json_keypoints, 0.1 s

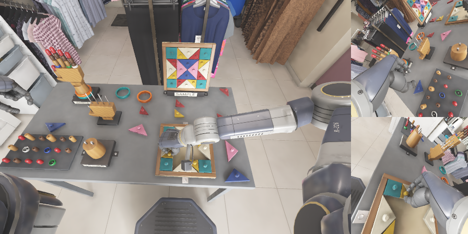R 341 36 34, 0 0 -100, 28 96 0, 4, tips 15 32 125, 16 59 126, 7 44 67, -10 42 59, -21 40 54. L 411 528 221, 0 0 -100, -82 58 0, 14, tips 15 -27 124, 15 -68 125, 7 -44 74, -10 -40 66, -21 -39 59. Base. Head 2 55. Camera 105 4 617, 57 2 -82, 3 -100 0
{"right": {"points": [341.3, 36.3, 154.5, 337.5, 24.5, 34.5, 344.3, 47.7, 34.4], "thumb": [14.8, 32.2, 124.7], "index": [16.0, 59.0, 125.5], "middle": [6.7, 43.8, 66.8], "ring": [-10.3, 41.7, 59.0], "little": [-21.4, 40.3, 53.5]}, "left": {"points": [411.5, 528.3, 340.7, 396.9, 537.7, 220.7, 425.0, 517.8, 220.7], "thumb": [14.9, -26.5, 124.3], "index": [15.1, -67.9, 125.1], "middle": [6.7, -43.9, 74.1], "ring": [-9.8, -40.1, 65.7], "little": [-20.9, -39.2, 59.3]}, "base": [0.0, 0.0, 0.000], "head": [0.033, 0.957]}

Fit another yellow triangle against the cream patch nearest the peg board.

{"right": {"points": [341.4, 36.3, 153.9, 336.6, 21.4, 34.0, 345.3, 50.8, 33.9], "thumb": [14.8, 27.2, 124.7], "index": [14.9, 65.5, 125.5], "middle": [6.7, 43.8, 67.8], "ring": [-10.4, 41.3, 60.4], "little": [-21.1, 40.3, 54.6]}, "left": {"points": [411.5, 528.4, 340.6, 396.9, 537.8, 220.6, 425.0, 518.0, 220.6], "thumb": [14.7, -26.3, 124.3], "index": [14.9, -67.6, 125.1], "middle": [6.6, -44.1, 73.7], "ring": [-9.8, -40.0, 65.7], "little": [-20.6, -39.2, 59.4]}, "base": [0.0, 0.1, 0.000]}
